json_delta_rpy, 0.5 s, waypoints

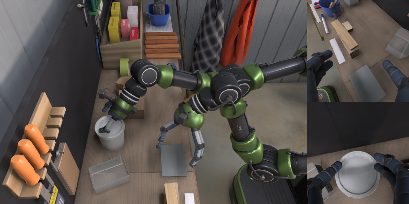R 908 -28 133, 60 -16 -79, -16 -98 9, 63, tips 0 -41 145, 12 40 147, -12 40 147. L 672 122 156, 33 59 -74, 82 -57 -9, 100, tips 0 59 145, 12 -58 147, -12 -58 147. Camera 747 500 779, -1 -69 -73, -100 2 -1

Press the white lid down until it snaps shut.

{"right": {"position": {"x": 13.9, "y": -4.3, "z": -6.0}, "rotation": {"roll": -2.7, "pitch": -5.0, "yaw": 1.1}, "grip": 0.41, "thumb": {"thumb_x": 0.0, "thumb_y": 4.6, "thumb_z": -0.1}, "index": {"index_x": 0.0, "index_y": -3.9, "index_z": -0.1}, "middle": {"middle_x": 0.0, "middle_y": -4.3, "middle_z": 0.0}}, "left": {"position": {"x": -0.5, "y": -0.7, "z": 0.4}, "rotation": {"roll": 0.1, "pitch": 0.0, "yaw": 0.0}, "grip": 0.80, "thumb": {"thumb_x": 0.0, "thumb_y": 0.6, "thumb_z": -0.5}, "index": {"index_x": 0.0, "index_y": -0.1, "index_z": -0.1}, "middle": {"middle_x": 0.0, "middle_y": -0.1, "middle_z": -0.1}}}
